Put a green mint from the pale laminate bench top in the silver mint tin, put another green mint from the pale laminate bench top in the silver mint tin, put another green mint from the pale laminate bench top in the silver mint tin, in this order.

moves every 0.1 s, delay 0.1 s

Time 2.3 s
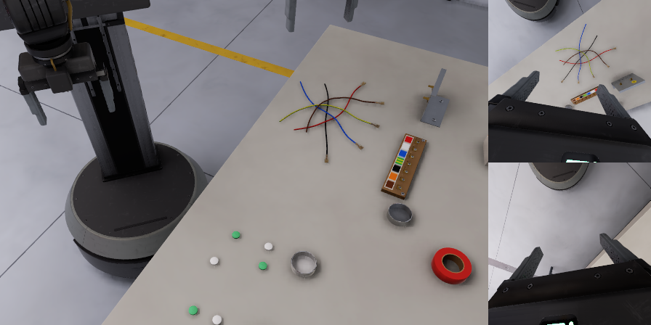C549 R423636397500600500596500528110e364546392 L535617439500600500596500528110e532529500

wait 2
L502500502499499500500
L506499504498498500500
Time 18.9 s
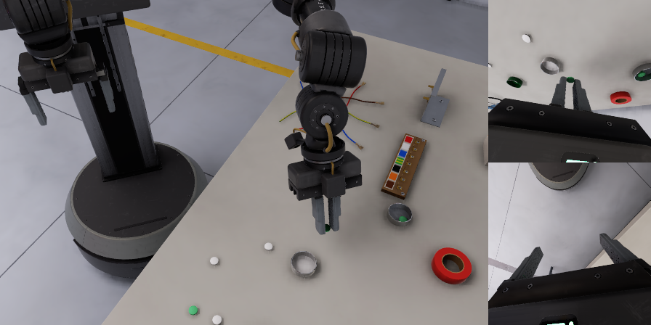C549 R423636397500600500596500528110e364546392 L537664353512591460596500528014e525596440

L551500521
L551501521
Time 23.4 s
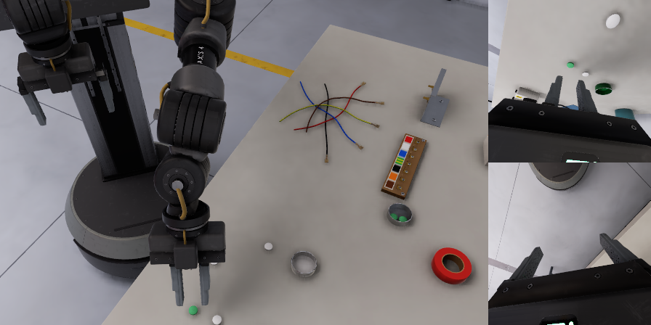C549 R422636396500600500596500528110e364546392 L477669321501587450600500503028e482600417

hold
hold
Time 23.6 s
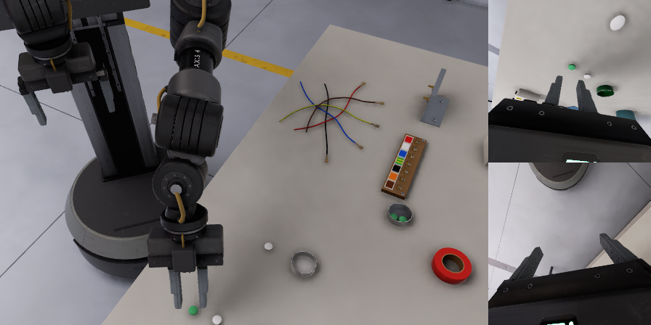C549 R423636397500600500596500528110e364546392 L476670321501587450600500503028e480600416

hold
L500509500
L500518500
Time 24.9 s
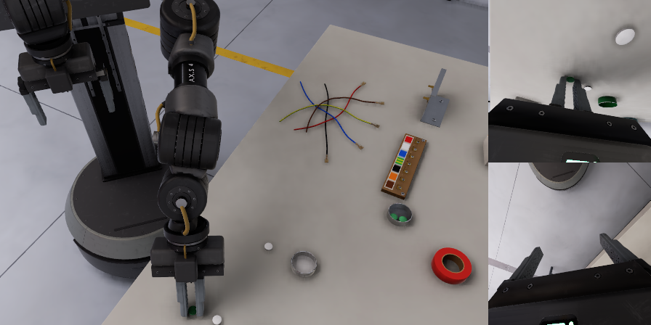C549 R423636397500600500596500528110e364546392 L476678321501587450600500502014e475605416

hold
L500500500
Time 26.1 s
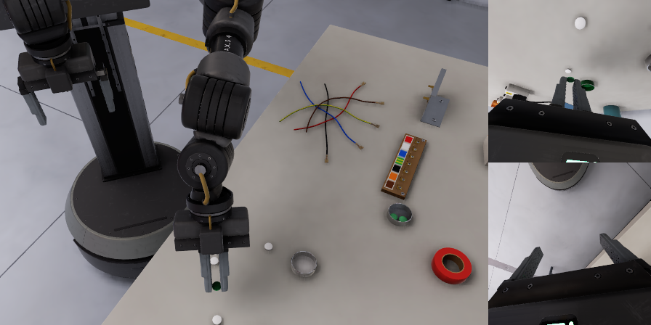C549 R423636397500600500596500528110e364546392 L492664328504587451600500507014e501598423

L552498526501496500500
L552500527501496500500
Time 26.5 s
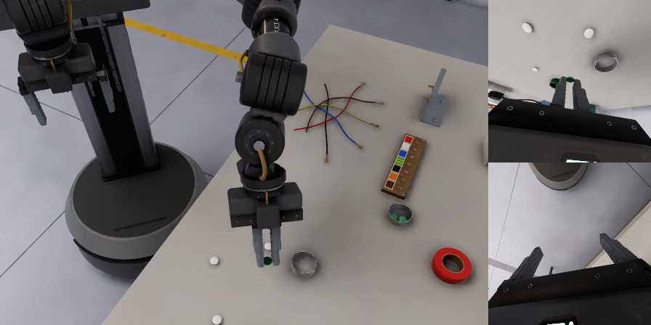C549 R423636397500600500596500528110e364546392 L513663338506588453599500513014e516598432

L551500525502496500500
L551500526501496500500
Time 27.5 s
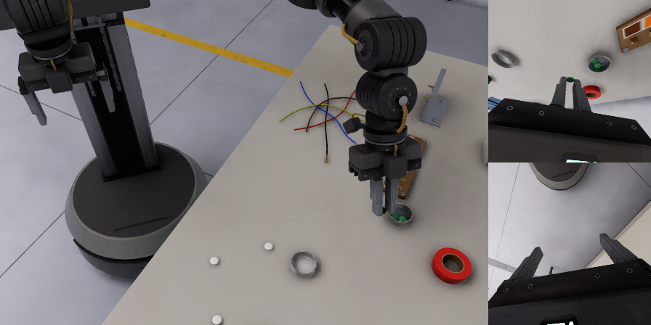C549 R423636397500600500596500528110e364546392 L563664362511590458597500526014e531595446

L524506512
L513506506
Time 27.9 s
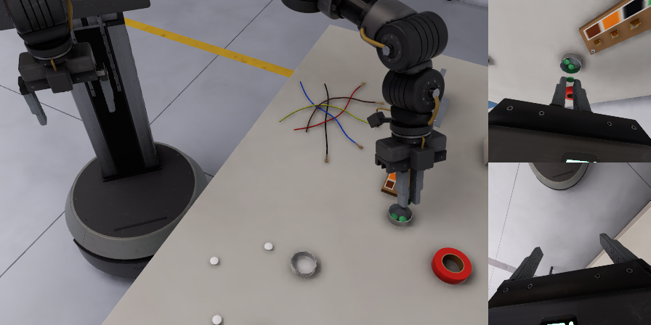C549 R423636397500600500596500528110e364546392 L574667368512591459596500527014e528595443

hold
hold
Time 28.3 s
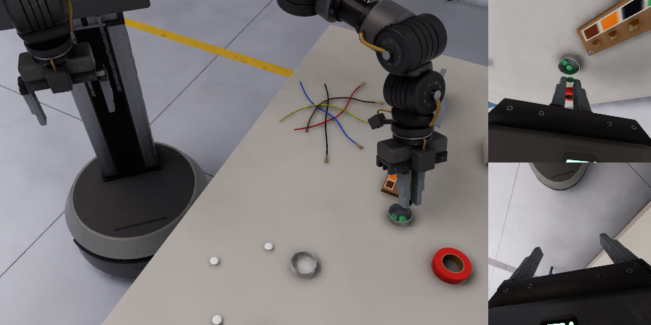C549 R423636397500600500596500528110e364546392 L575667368512591459596500528014e528596443

L500518507
L500511503500500500514
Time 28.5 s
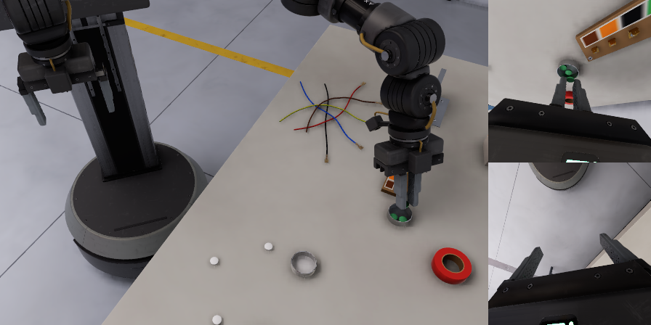C549 R422636396500600500596500528110e364546392 L574671369512591460596500528014e530598446

hold
L498501500
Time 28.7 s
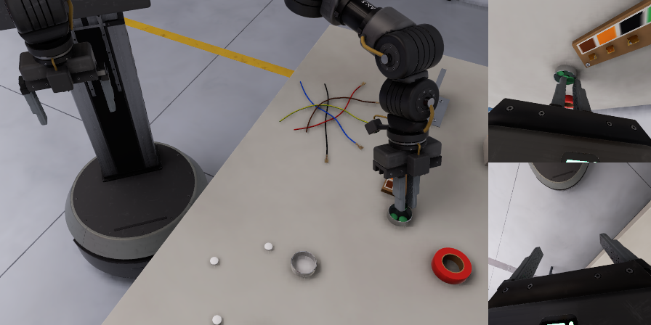C549 R423636397500600500596500528110e364546392 L575674370512591459596500528014e531600447

hold
hold
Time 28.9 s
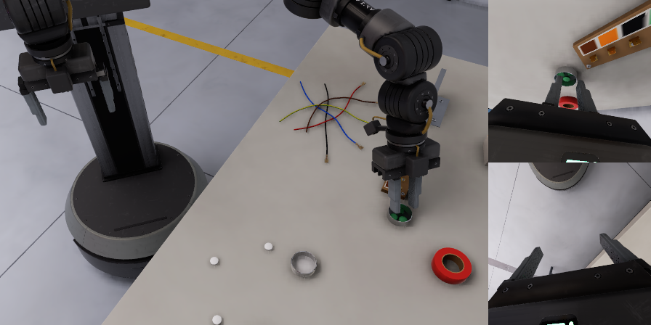C549 R422636396500600500596500528110e364546392 L574674370512591460596500528028e531600447

hold
hold
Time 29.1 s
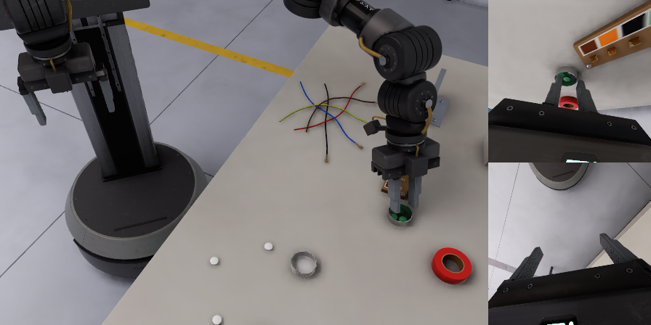C549 R423636397500600500596500528110e364546392 L574674370512591460596500528028e531600447

hold
hold
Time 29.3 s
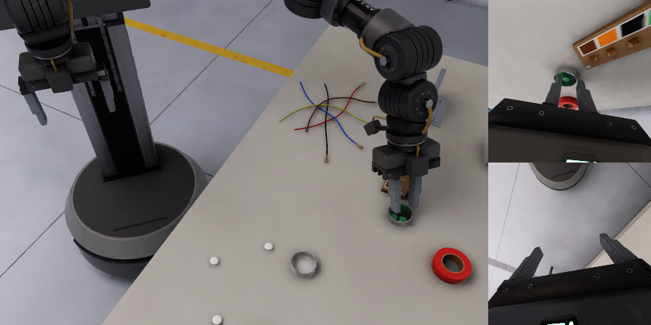C549 R423636397500600500596500528110e364546392 L575674370512591460596500528028e531600447

hold
L497486502
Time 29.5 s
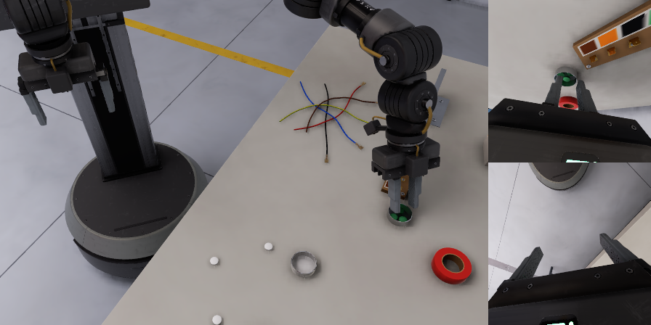C549 R422636397500600500596500528110e364546392 L574674370512591460596500528028e531600447

L494473506500500500532
L487463515
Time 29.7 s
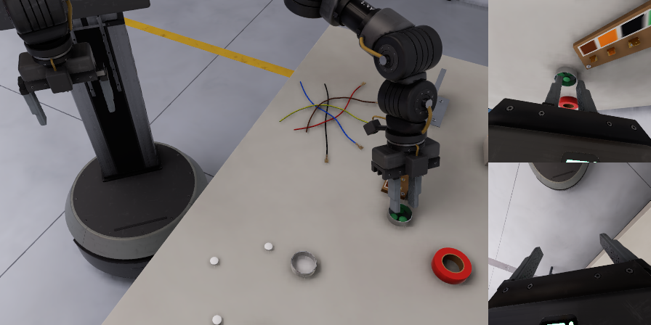C549 R423636396500600500596500528110e364546392 L574673370512591460596500528028e532599448

L480463525
L475462531
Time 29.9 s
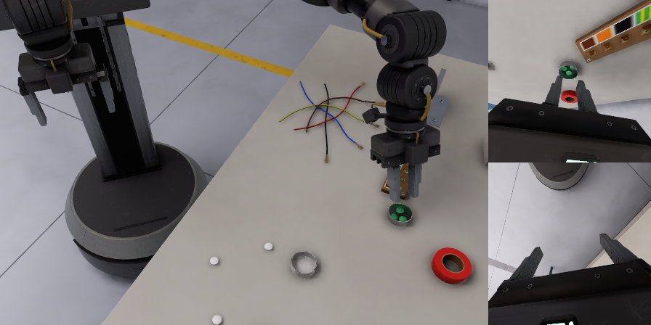C549 R423636396500600500596500528110e364546392 L572665373512591460596500529032e538597455

L473465532
L476472525e513489531
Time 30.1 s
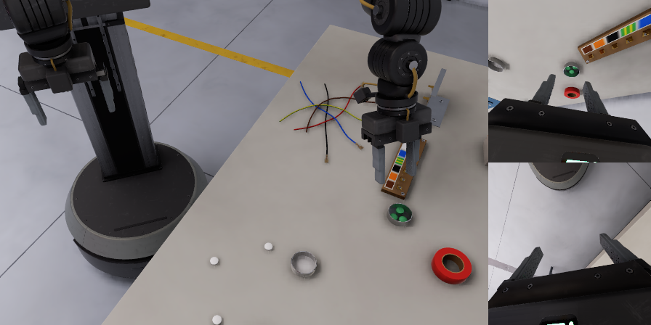C549 R423636397500600500596500528110e364546392 L567658379513591459596499529059e544595466

L483481518e509485519
L491491510
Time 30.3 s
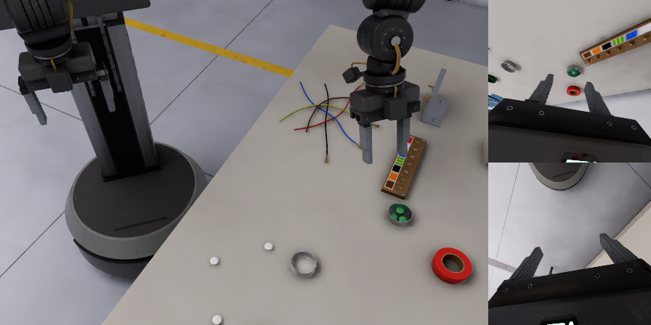C549 R423636397500600500596500528110e364546392 L562651385513590459596499529060e547593472

L496498505
hold
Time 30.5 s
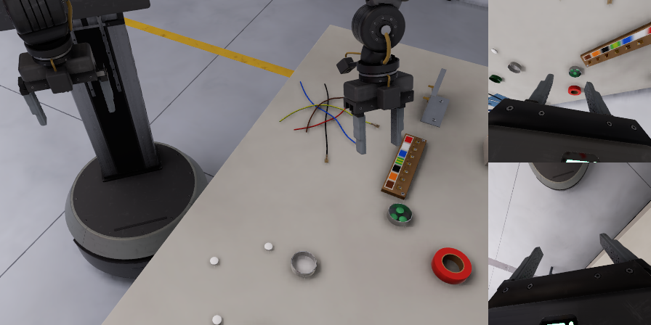C549 R422636397500600500596500528110e364547392 L560649387513591459596499529060e548591475

hold
hold
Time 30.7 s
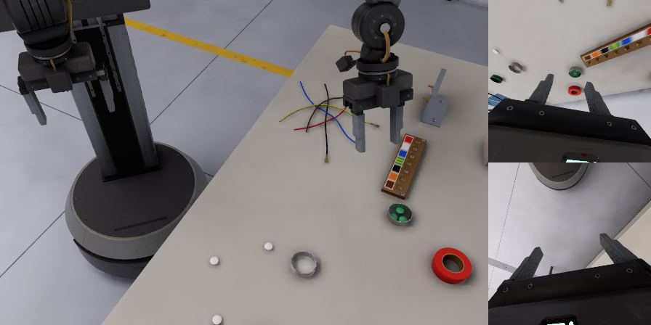C549 R423636397500600500596500528110e364546392 L560649387512591460596500529060e548590475

hold
hold
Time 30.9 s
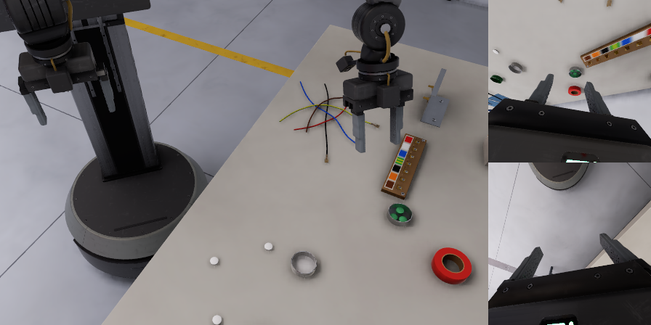C549 R423636397500600500596500528110e364546392 L560649387512591460596500529060e548590475

hold
hold
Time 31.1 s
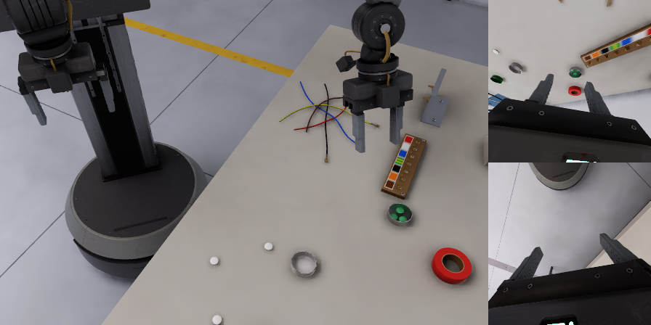C549 R423636397500600500596500528110e364546392 L560649387512591460596500529060e548590475

hold
hold
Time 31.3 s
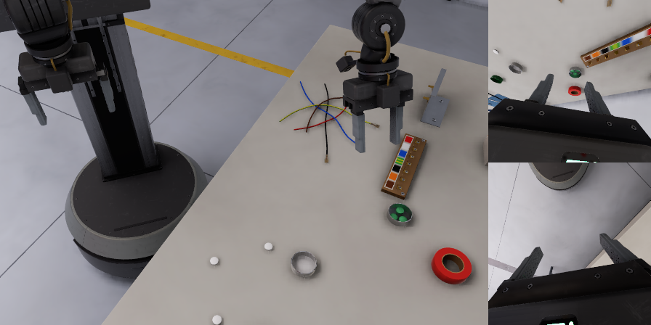C549 R423636397500600500596500528110e364546392 L560649387512591460596500529060e548590475

hold
hold
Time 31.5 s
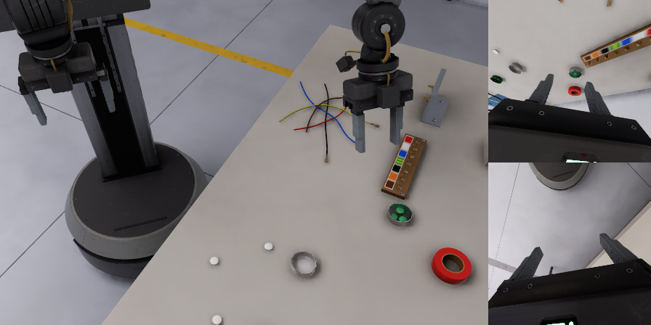C549 R423636397500600500596500528110e364546392 L560649387512591460596500529060e548590475

done
